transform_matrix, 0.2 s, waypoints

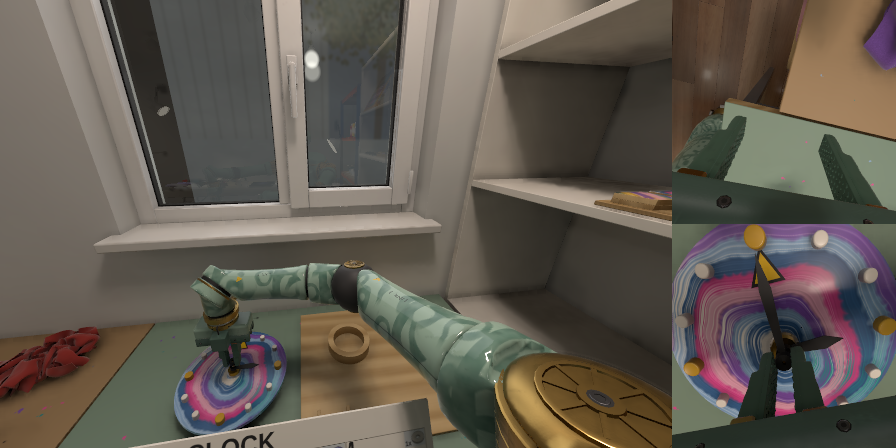R 607 -199 82, 0 0 -100, -66 -75 0, 15. L 585 306 182, 0 0 -100, 78 -63 -1, 70. Base. Camera 161 -70 575, 62 -70 -35, -75 -66 0
right matrix: 0.753 -0.658 0.001 0.607 -0.658 -0.753 0.003 -0.199 -0.001 -0.003 -1.000 0.082; gripper: 0.015
left matrix: 0.629 0.778 -0.004 0.585 0.778 -0.629 0.004 0.306 0.001 -0.005 -1.000 0.182; gripper: 0.070
base: 0.000 0.000 0.000

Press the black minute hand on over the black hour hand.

right matrix: 0.753 -0.658 0.005 0.607 -0.658 -0.753 0.002 -0.199 0.003 -0.005 -1.000 0.075; gripper: 0.008
left matrix: 0.628 0.778 -0.009 0.585 0.778 -0.628 -0.009 0.306 -0.013 -0.001 -1.000 0.182
